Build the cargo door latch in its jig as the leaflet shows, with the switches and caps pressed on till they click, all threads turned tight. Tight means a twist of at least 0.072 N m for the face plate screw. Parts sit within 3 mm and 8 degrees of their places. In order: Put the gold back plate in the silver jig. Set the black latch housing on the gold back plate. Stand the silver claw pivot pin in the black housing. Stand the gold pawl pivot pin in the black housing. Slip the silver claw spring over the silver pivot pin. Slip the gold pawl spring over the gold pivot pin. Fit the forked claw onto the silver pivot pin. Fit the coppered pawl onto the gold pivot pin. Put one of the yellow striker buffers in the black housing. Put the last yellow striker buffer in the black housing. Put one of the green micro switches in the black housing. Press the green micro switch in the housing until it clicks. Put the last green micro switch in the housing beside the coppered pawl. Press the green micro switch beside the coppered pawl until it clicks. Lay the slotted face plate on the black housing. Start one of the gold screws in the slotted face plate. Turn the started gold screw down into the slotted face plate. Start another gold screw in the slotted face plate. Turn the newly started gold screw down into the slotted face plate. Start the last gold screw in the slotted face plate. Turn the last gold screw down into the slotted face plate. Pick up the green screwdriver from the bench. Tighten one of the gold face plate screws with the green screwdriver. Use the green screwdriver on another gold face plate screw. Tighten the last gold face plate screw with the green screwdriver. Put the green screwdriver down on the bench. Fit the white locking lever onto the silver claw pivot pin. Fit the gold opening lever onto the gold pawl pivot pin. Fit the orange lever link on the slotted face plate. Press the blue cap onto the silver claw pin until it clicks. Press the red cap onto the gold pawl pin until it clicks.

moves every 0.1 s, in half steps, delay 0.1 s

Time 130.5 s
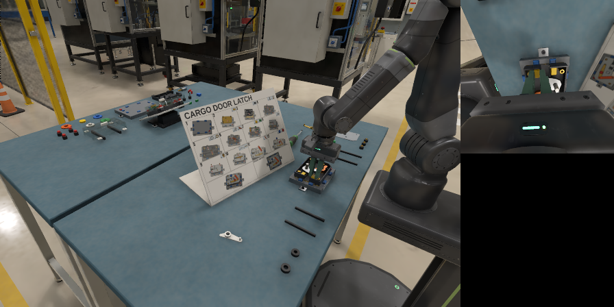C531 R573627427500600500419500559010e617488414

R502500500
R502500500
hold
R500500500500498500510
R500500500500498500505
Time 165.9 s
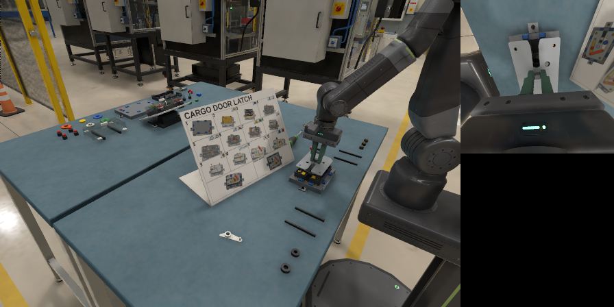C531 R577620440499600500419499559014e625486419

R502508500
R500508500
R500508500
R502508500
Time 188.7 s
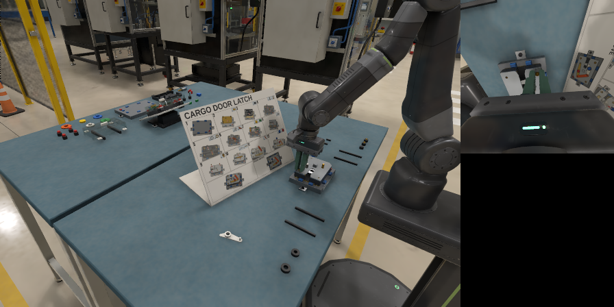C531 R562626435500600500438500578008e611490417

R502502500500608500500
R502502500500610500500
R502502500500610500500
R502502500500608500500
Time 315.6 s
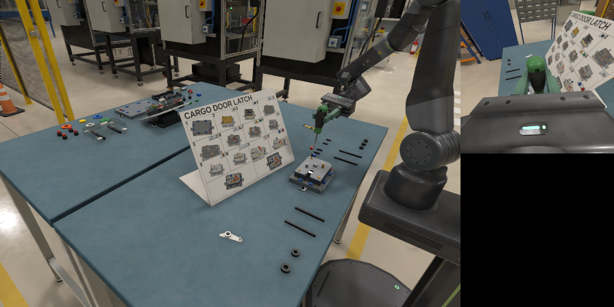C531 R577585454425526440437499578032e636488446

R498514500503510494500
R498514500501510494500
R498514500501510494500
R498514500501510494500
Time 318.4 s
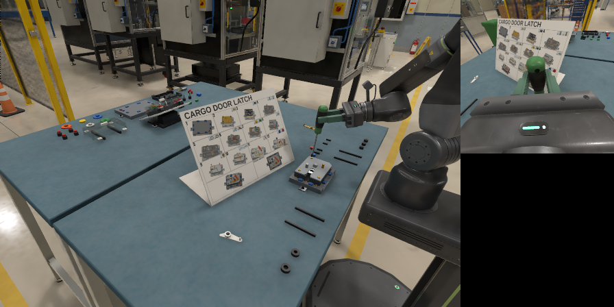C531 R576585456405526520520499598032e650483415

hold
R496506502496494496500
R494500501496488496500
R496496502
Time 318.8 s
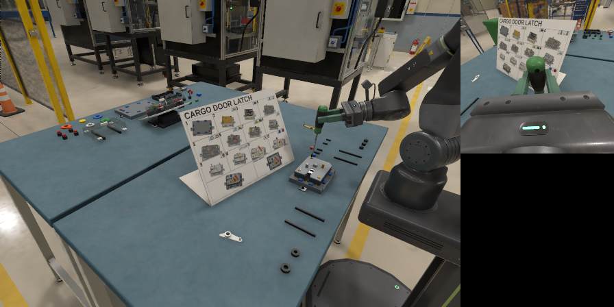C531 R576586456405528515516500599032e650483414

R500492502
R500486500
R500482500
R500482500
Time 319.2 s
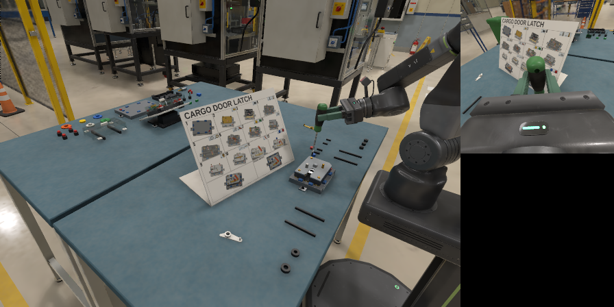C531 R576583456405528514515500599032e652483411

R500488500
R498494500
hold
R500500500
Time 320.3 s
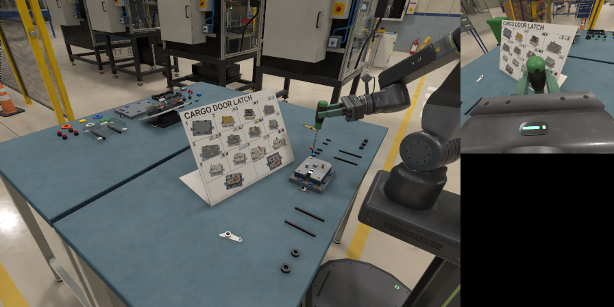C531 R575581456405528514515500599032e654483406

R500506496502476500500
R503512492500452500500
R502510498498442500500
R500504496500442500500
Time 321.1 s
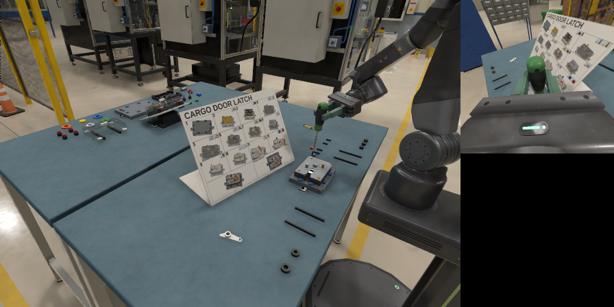C531 R576583454416528453451500587032e640486438

R501500494500444500500
R502500496500444500500
R504500496500444502500
R505500494500444502500
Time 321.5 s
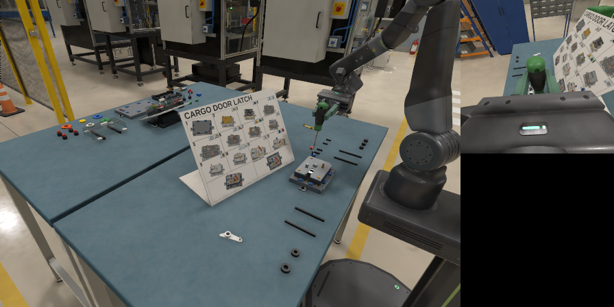C531 R577583454440528425422500563032e632489447

R503500494500444500500
R504498496500448500500
R502498498500468500500
hold
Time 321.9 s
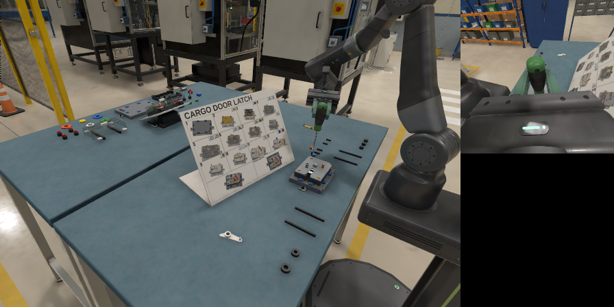C531 R578583453479528407403500522032e619495455

hold
hold
hold
hold
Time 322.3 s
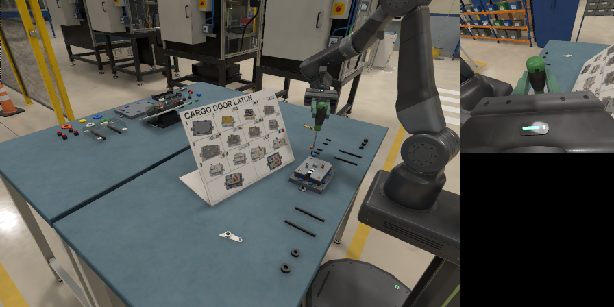C531 R578583453480528406402500521032e619495455

R502498496
R503498494
hold
hold
hold
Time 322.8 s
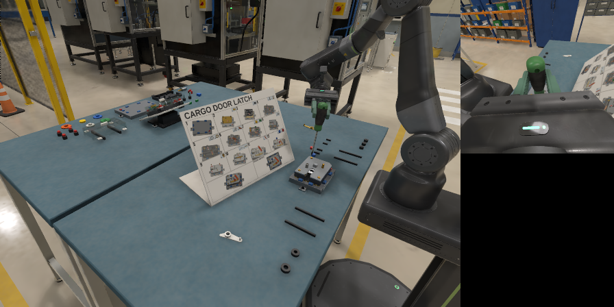C531 R578583453480528406402500521032e619495454

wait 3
R502506498
R502514498
R502514498
R502510498
R500508498
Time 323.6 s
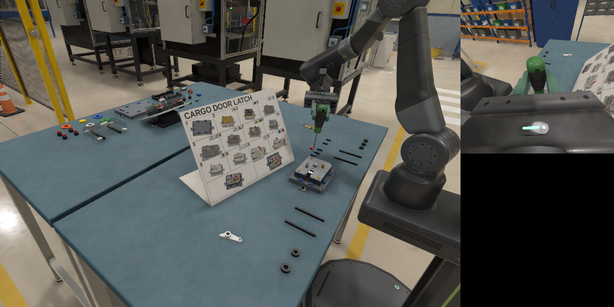C531 R578585453480528406402500521032e618496456

R500512498
hold
hold
hold
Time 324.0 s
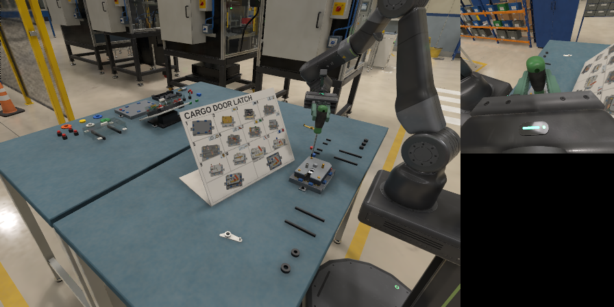C531 R578585453480527406402499521032e618496457

R496512498502512498500
R496514498502522498500
R496514498502528498500
R496514498502528496500
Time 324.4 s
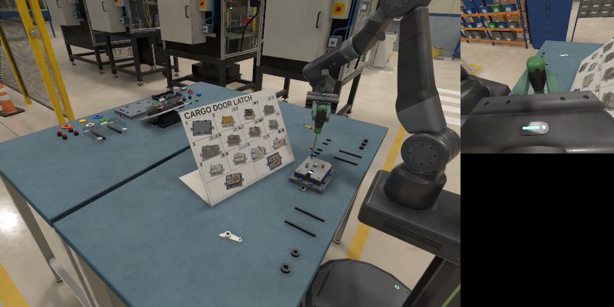C531 R578585453470526408405498531032e621494456

R498500500500500500500
hold
hold
hold
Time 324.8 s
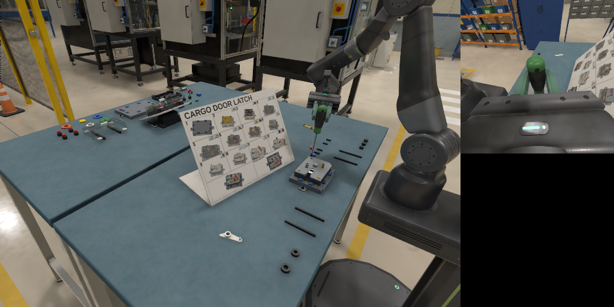C531 R577585453468526409406499533032e621495456

hold
R500502498500502500500
R500506498502512498500
R500512496502522496500
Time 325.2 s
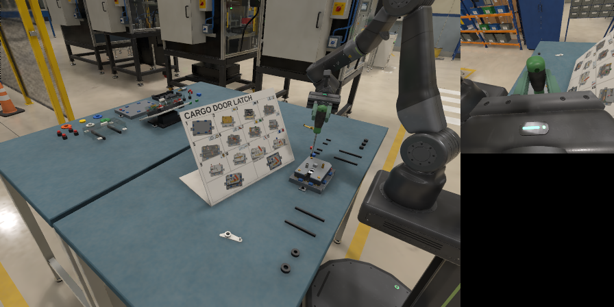C531 R578585453466526410406499535032e622494455

R498514498502528496500
R498514500502528496500
R498514500503520494500
R498514500503514494500
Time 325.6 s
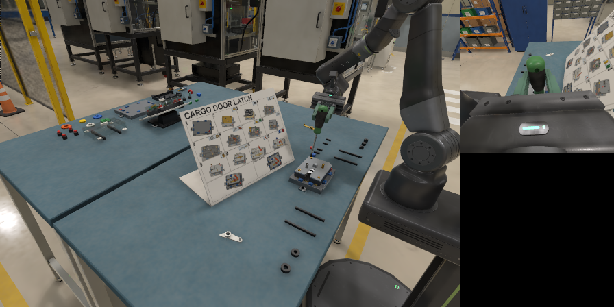C531 R577586453450526418414498552032e627492453

R498500500500496500500
hold
hold
hold
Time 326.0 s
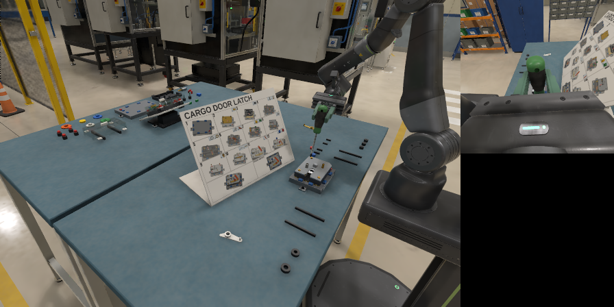C531 R577586453450526417414498551032e627492453

hold
R496500496502494498500
R495500493502488496500
R496498496502490496500
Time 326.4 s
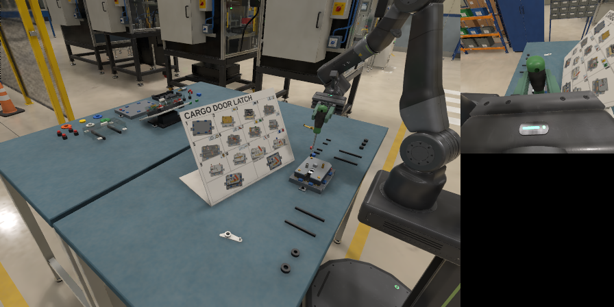C531 R577586453453527416412499548032e626492453

R498494498
R502486498
R502482498
R500482498
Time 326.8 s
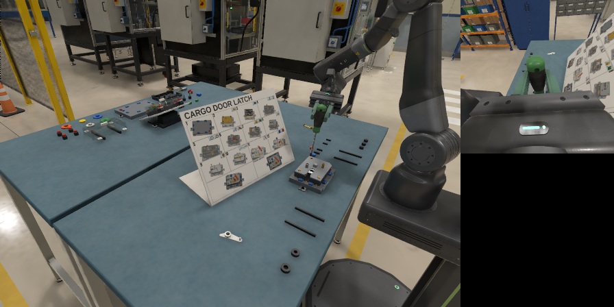C531 R576584453456528415411499546032e626492452

R500486498
hold
hold
hold
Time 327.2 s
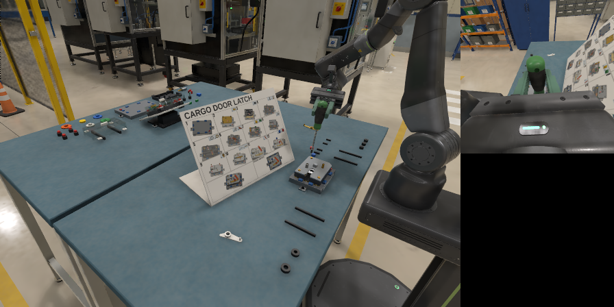C531 R576581453456528415411499546032e627491450

R502502500498488500500
R506506501496476500500
R506510501496470500500
R506508499498472500500
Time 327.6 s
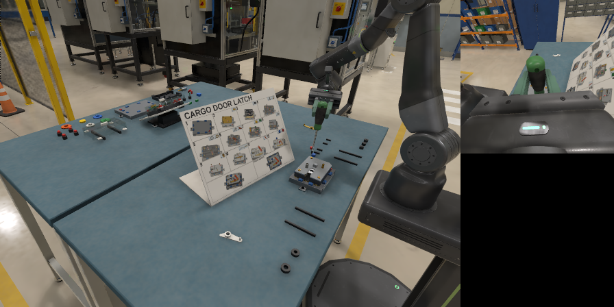C531 R577583453469527409405500532032e622494454

R504506496500478500500
R505504494500484500500
R504502496500490500500
hold
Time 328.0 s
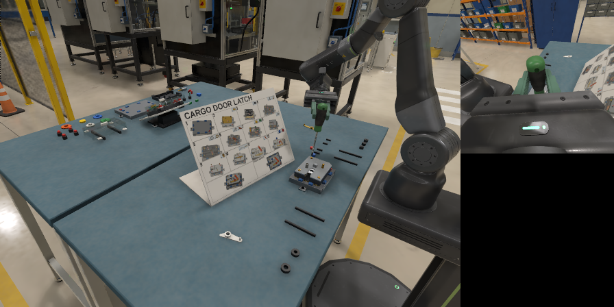C531 R578584453482526405402501519032e618496456

hold
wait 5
R500500496
R500504496
R500508496
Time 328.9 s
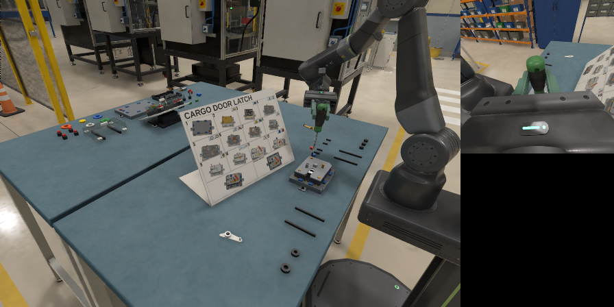C531 R578584453482526405402501519032e618496456

R500508498
R502508498
R502506498
hold
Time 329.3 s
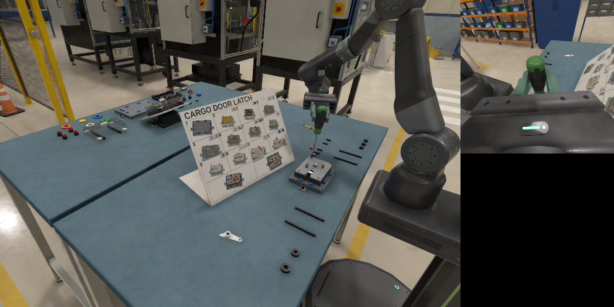C531 R578586452482526405402501519032e617497457

R500502498
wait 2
R498504498502512500500
R498506498502524500500
R498506498502528500500
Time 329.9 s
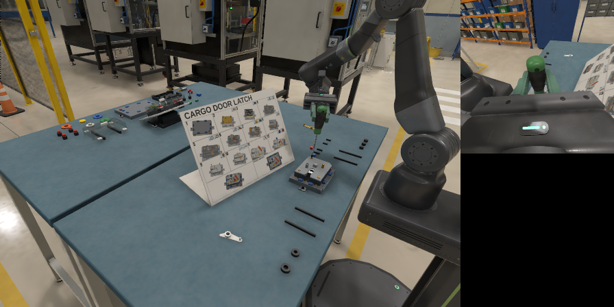C531 R578586452476526407403500525032e619495457

R498506500502528498500
R498506500500528498500
R498506500500528498500
R496506500500528496500
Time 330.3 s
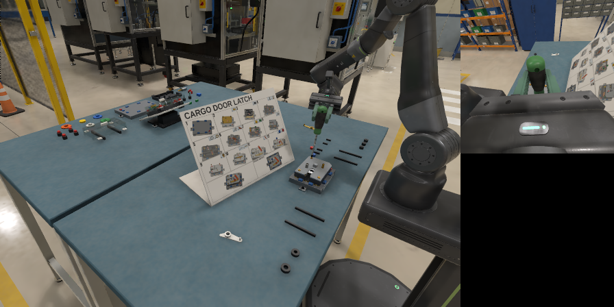C531 R577586453456526414411500545032e625493454

R496504500502528496500
R498504500502528498500
R500504502500526498500
R500504502500520498500
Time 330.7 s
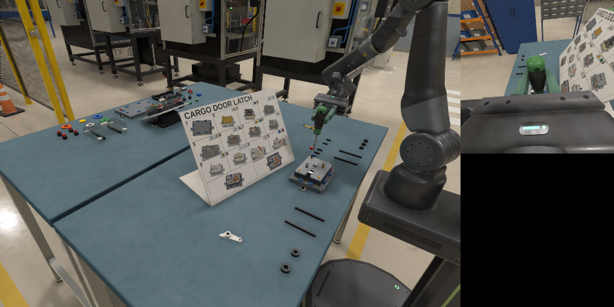C531 R577586453439526425422500563032e630490451

R500504500500512496500
R500504500500510496500
R500504500500510496500
R500504500500510496500
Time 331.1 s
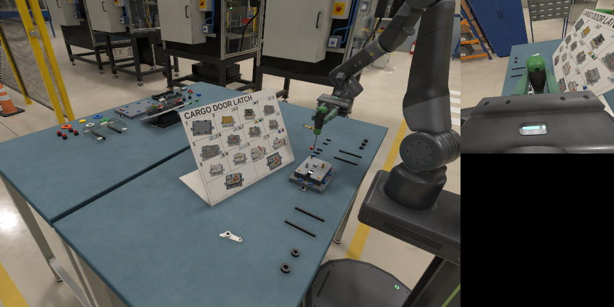C531 R576586453433526431428500570032e632489449

R500504500500510496500
R500504498500510498500
R500504498500512498500
R500504500500512496500
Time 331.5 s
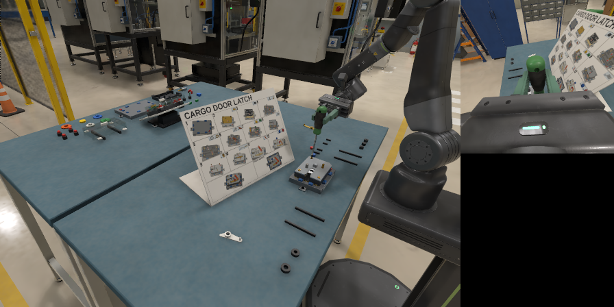C531 R576586453428526435433500574032e634489447

R500504500500510496500
R500504500500510498500
R500504500500512498500
R498504500500518496500
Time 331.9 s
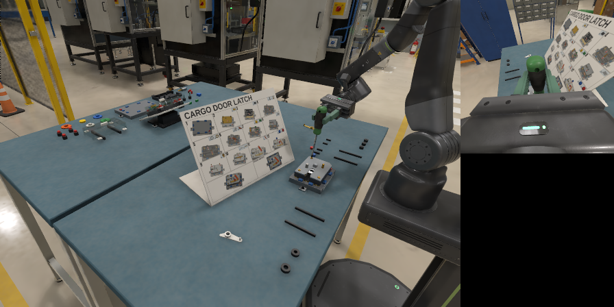C531 R576586453424526440438500578032e635488446

R500500498500500500500
hold
hold
hold
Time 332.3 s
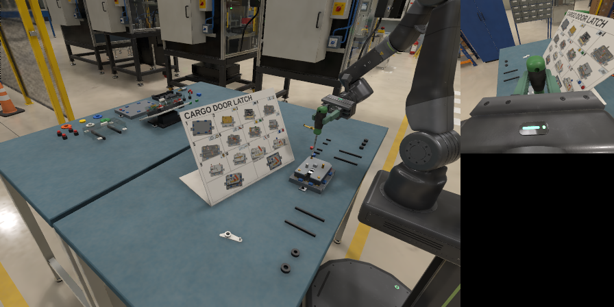C531 R576586453423526441439500580032e636488446

hold
R498504502500510498500
R496506504498522498500
R498508502500528498500
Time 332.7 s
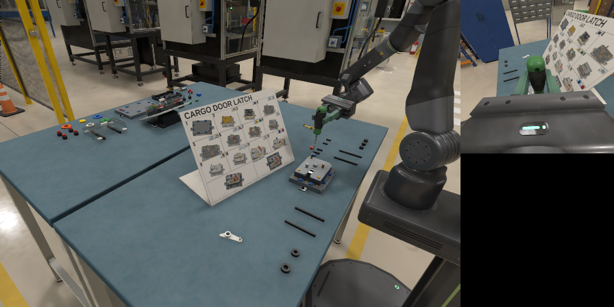C531 R576586454420526445444500583032e637487444

R498508502500530498500
R498508502500530496500
R498508502500528496500
R498508502498522496500
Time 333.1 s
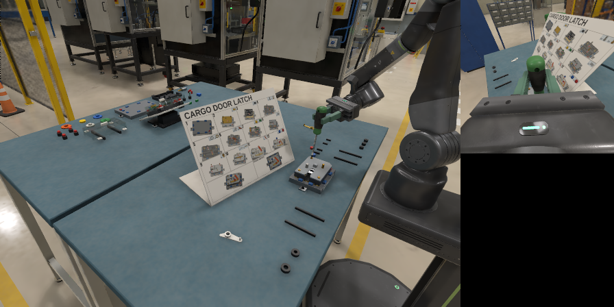C531 R576586454411525463462500592032e641485438

R498508502498514496500
R498508500498512496500
R498500500500498500500
hold
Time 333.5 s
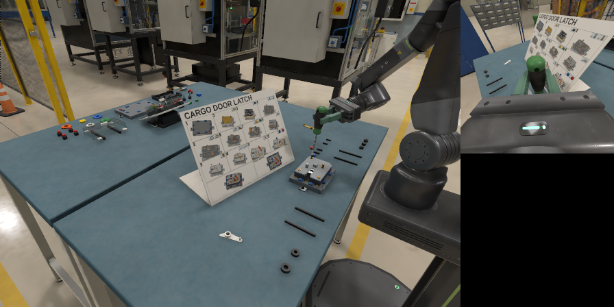C531 R576586454408525471470500595032e642485436

hold
hold
hold
R500504500500512500500
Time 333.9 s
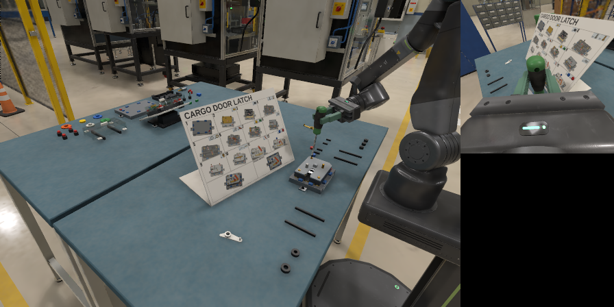C531 R575586454409525468467500595032e641485437

R500506502500524498500
R500508502500528498500
R500508502498528496500
R498500498500490500500
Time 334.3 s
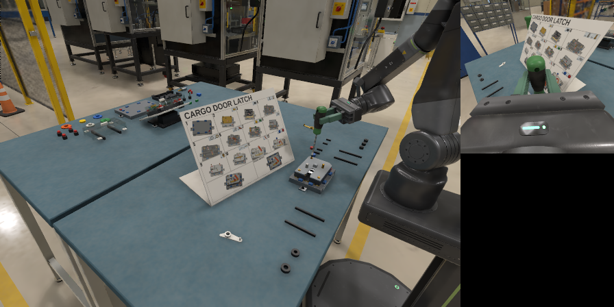C531 R576586455405525483482500598032e644484431

hold
hold
hold
hold
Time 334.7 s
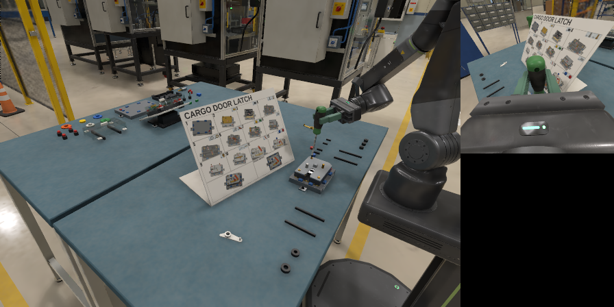C531 R575586455406525476475500597032e643485434

R498500500500494498500
R496500500500488496500
R496498500500490496500
R498494498
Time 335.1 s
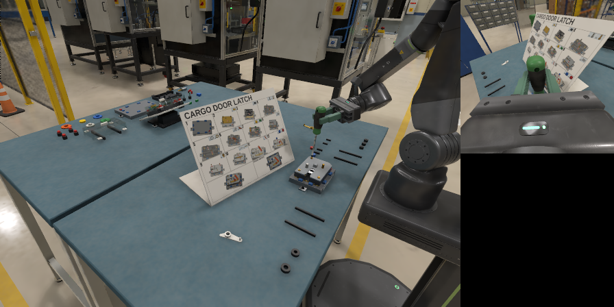C531 R575586455408527471470501595032e642485435

R500486498
R500480498
R500482500
R500488500500500502500
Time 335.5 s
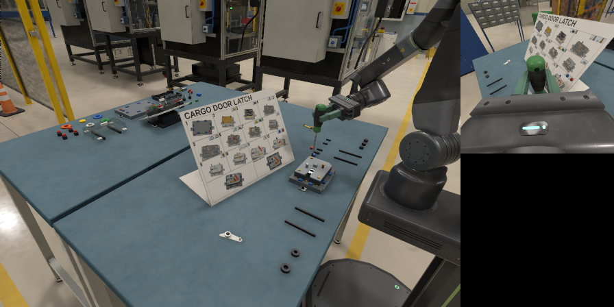C531 R575583454408527471470500595032e644484430

R500494500
hold
hold
R495488491500490500500
